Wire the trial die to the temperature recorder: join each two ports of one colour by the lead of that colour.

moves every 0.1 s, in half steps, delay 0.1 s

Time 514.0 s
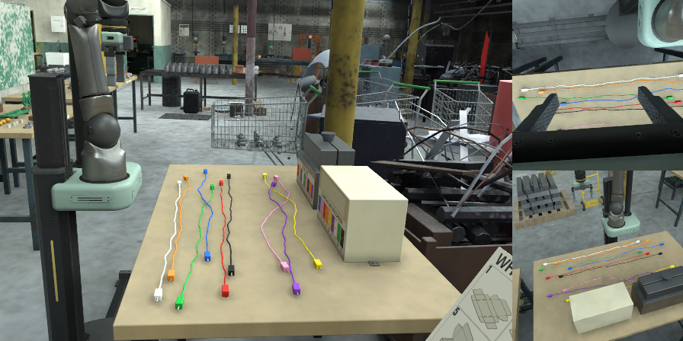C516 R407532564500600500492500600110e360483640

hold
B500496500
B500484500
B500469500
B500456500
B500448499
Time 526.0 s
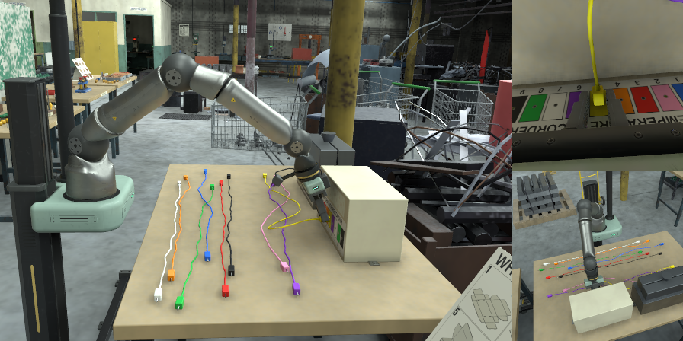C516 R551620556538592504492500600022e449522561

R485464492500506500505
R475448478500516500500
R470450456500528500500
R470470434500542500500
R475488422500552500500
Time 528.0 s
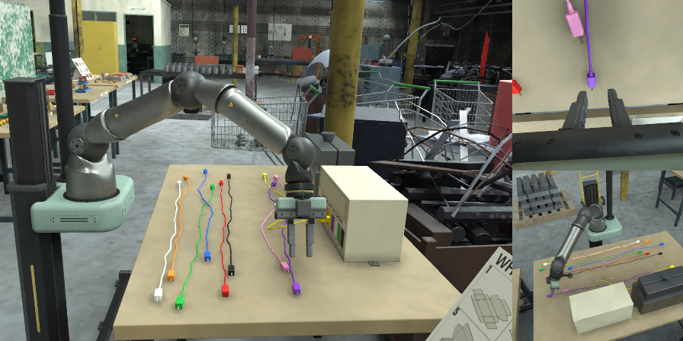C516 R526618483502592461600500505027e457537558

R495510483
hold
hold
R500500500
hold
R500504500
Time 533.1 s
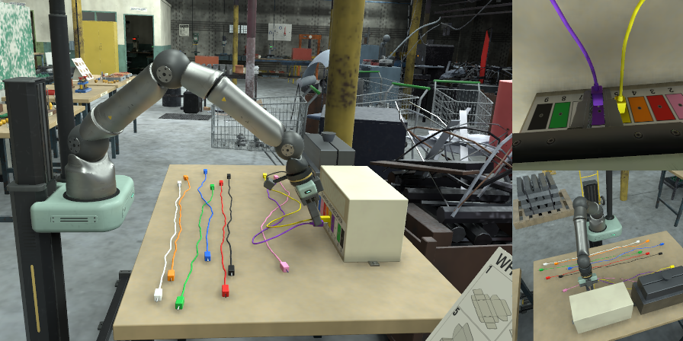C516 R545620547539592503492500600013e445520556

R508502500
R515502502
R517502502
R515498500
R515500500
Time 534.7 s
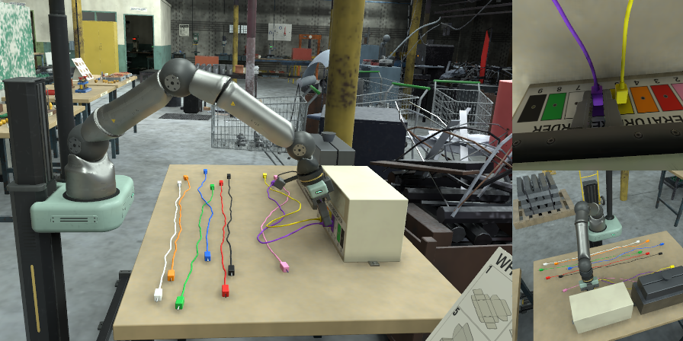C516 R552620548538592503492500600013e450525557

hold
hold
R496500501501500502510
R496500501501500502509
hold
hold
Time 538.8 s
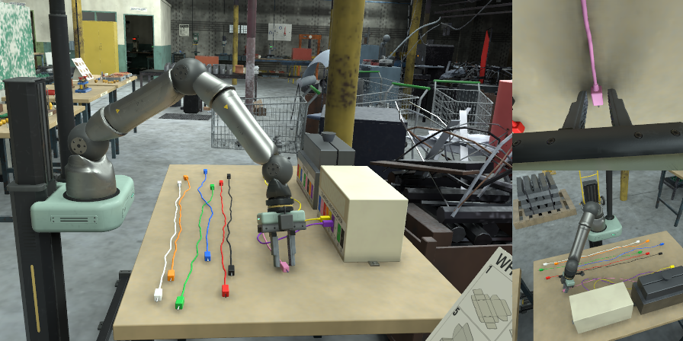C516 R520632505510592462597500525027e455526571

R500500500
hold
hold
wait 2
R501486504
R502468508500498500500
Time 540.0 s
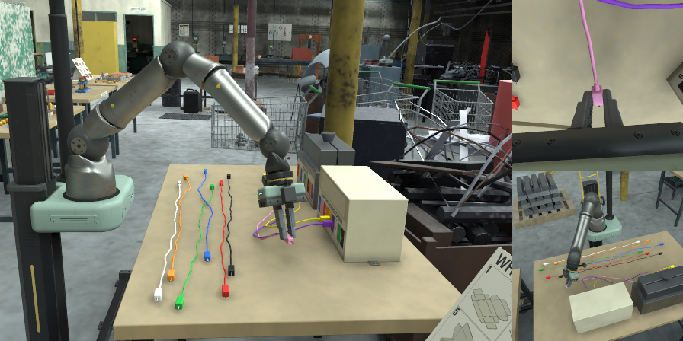C516 R524615518520592466586500551013e445512575

R522480600500448500500
R523488602501448502500
R522492604501448502500
R523496602502448499500
R523498602502448499500
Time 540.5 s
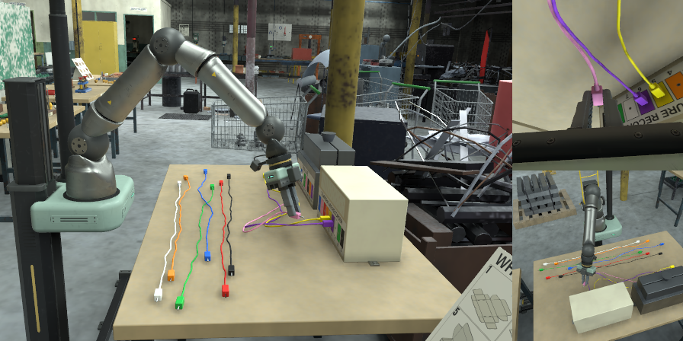C516 R530612546533592480551500586013e439506577

R525498603502446499500
R525502603500446500500
R526506599500448500500
R527512592502452499500
R529524571502464499500
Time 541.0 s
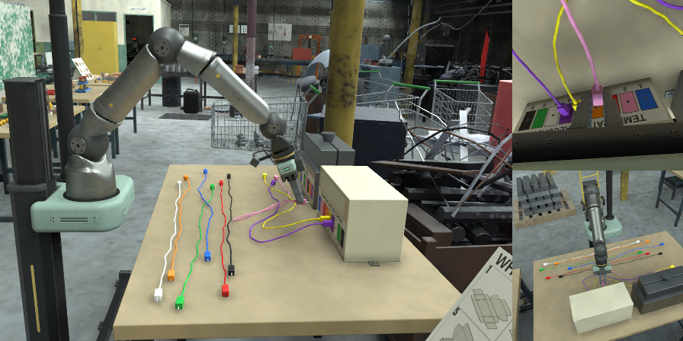C516 R537613574539592499503500600013e440507575

R531536546500478500500
R525534522500490500500
R517524508
R508512500
hold
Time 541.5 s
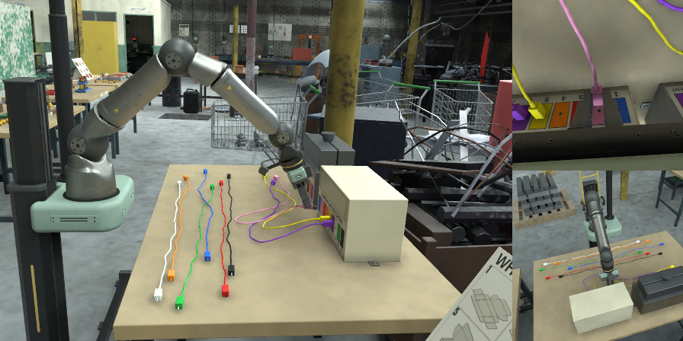C516 R543620580539592503492500600013e446514575

hold
hold
R506500500501500502500
R515500502
R517502502
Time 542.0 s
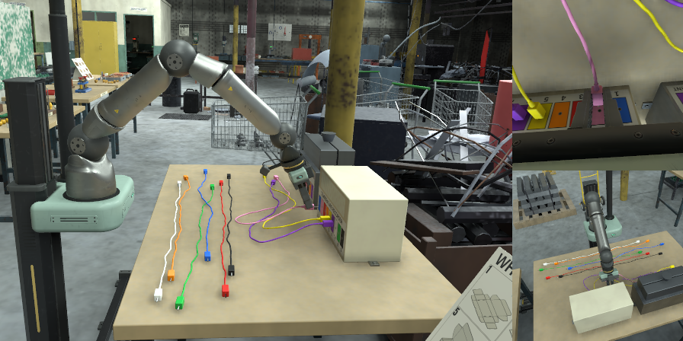C516 R545620580538592503492500600013e448515575

R515500500
R515498500
R515500502
R517500502e509514495
R521500501e511514495
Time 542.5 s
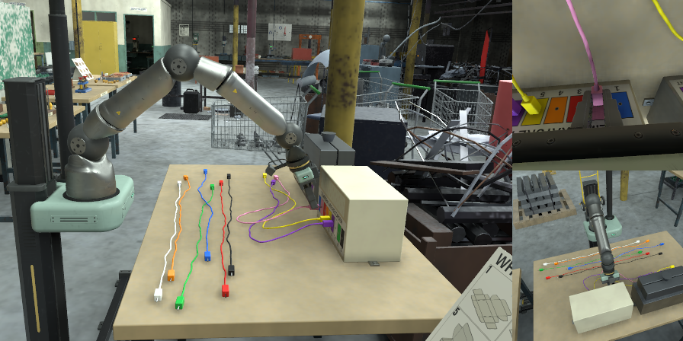C516 R548620580537593503492500600013e450518575

R523500500e512514499
R525502502e511514501
R523502502e509510502
R519502501
hold
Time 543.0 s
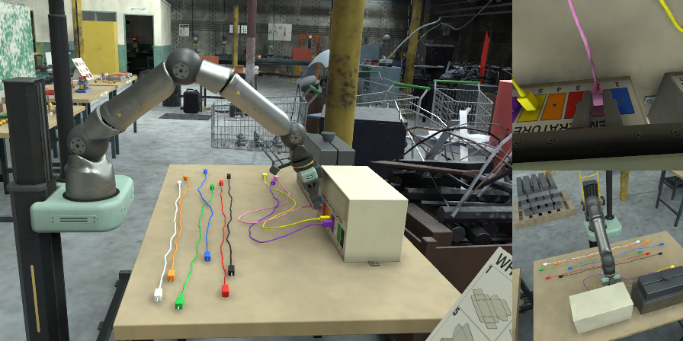C516 R550620581536593503492500600013e451520574

hold
R506502500
R498502501
hold
R496500501
hold
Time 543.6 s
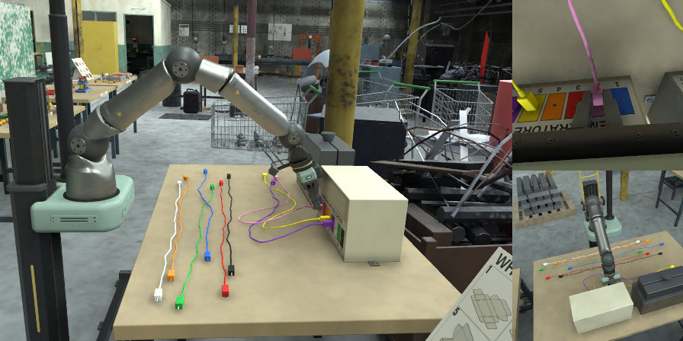C516 R550620581538592503492500600013e450518574

hold
R496500501501500502510
R496500501501500502509
hold
R499500498
R499494498
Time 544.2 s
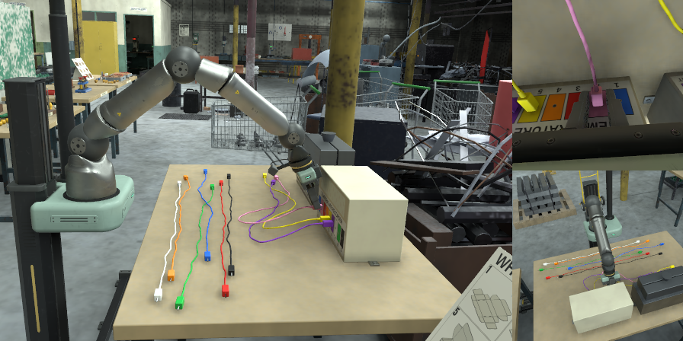C516 R549620581538593503493500600022e450518574

R496482499
R486466495500502500505
R471450483500508500500
R457450462500522500500
R446466438500536500500
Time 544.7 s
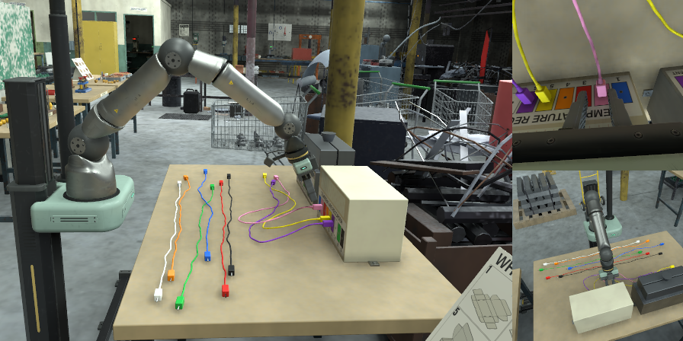C516 R543610576538592500501500600027e443510575

R442484422500546500500
R441492418500550500500
R443496420498550501500
R445498417498548501500
R445500417500548500500
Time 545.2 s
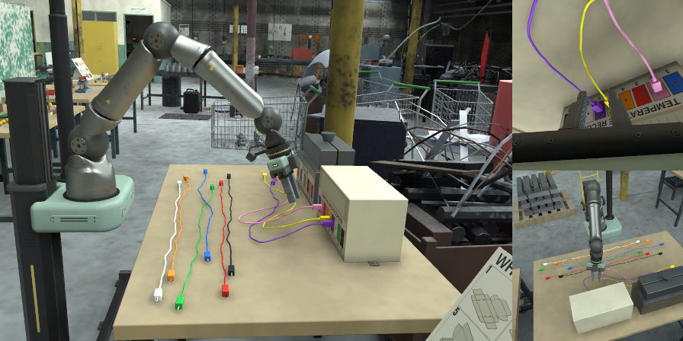C516 R527608554534592483545500589027e434502579

R445500417500550500500
R445502419498550501500
R445504417498550501500
R445506417500550500500
R443510420500548500500
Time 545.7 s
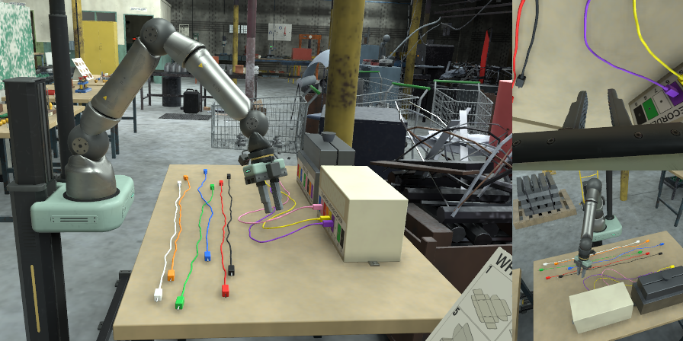C516 R511609531523592469582499558027e433501581

R443512420498548501500
R443514420499550502500
R446522421501548502500
R447530425500546500500
R451534434498538501500e522522475
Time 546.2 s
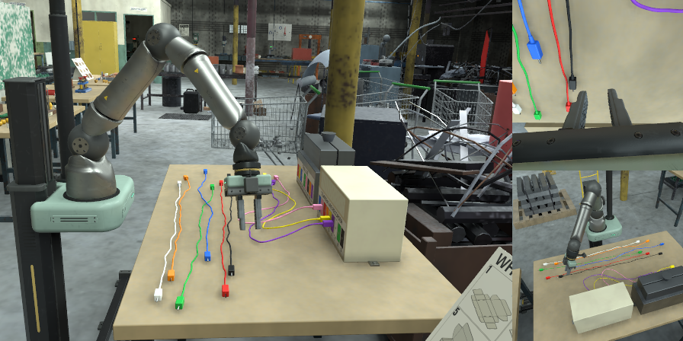C516 R496614509506592462599500515027e438505578

R458530445498526501500e515518471
R467524455500514500500e508512477
R478516471500506500500
R490508486
R495502495
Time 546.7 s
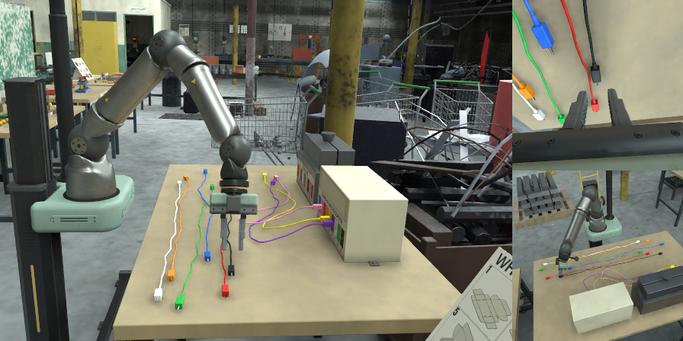C516 R488620499500592461600500501027e440508573

hold
R500500500
hold
R502504499500500500491
R502508501
R502516501500496500500
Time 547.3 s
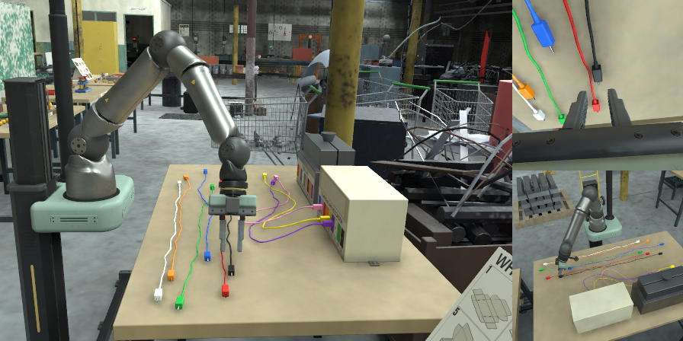C516 R488621499500592461600500501018e441509572

R500528500500494500500
R500534500500496500500
R501534502500496500500
R500530500
R499526498
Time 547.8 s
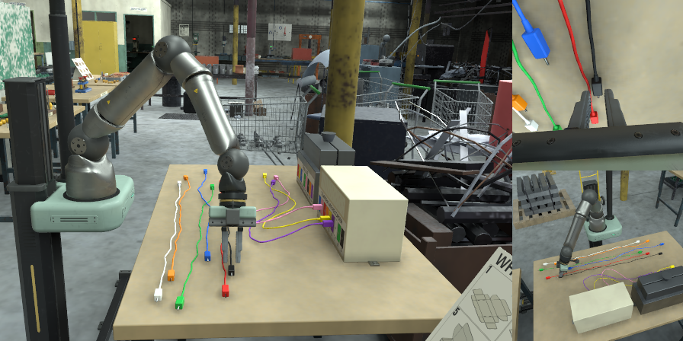C516 R488629499502592461600501506018e444512571

R500518500
R500510500
R500504500
R500502500
R500500500500500500481
